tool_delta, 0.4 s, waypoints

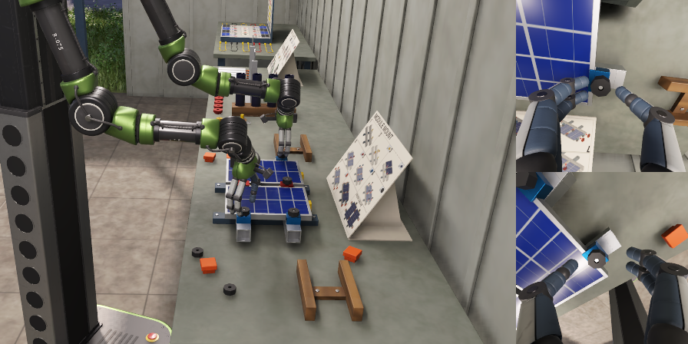R -5 722 1393, 0 100 0, -50 0 -87, 69, tips 0 -44 145, 12 43 146, -12 43 147. L 119 732 1837, 0 100 0, -7 0 100, 38, tips 0 28 145, 12 -27 146, -12 -27 146. Base. Camera 845, 2 41 91, 100 -5 0

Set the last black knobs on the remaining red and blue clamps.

R570659500500499549501t500500500i500500500m500500500 L500499455500500500501t500499500i500501500m500500500 B500500500
